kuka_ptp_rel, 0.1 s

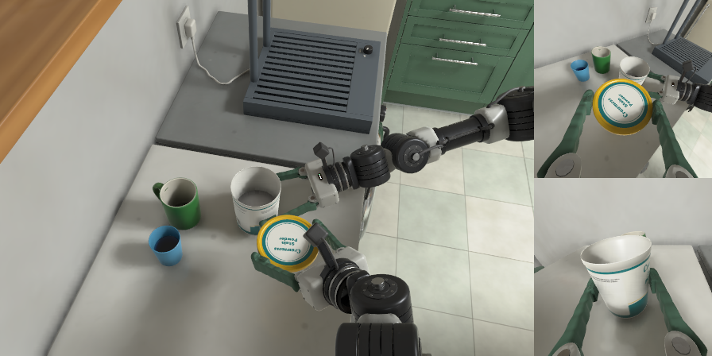R joints 53 48 -43 95 -2 -9 -128, 741 -290 56, 87 42 -24, 44 -90 0, 95. L joints 98 11 -72 97 -47 -42 -84, 654 -139 172, 56 -59 -58, -72 -69 0, 111. Torso joints 432. Camera 613 241 865, 13 -59 -80, -98 -21 0

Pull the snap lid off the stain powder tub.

R: PTP_REL {A1 -0.05, A2 -0.01, A3 0.01, A4 -0.03, A5 0.09, A6 0.10, A7 -0.03}
R: GRIP(124.0)
L: GRIP(101.7)
